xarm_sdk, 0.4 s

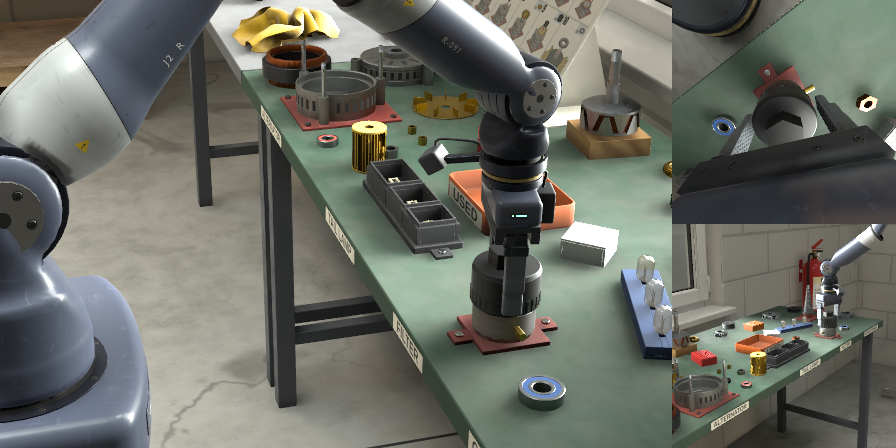R 578 106 65, 0 0 -100, 25 97 0, 88. Camera 121 -892 649, 23 87 -43, 97 -26 0
arm.set_servo_cartesian([578.4, 106.3, 65.0, 179.7, 0.1, 165.7])
arm.set_gripper_position(676)

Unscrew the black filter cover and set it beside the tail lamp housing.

arm.set_servo_cartesian([578.8, 106.1, 65.3, 179.9, 0.0, 114.1])
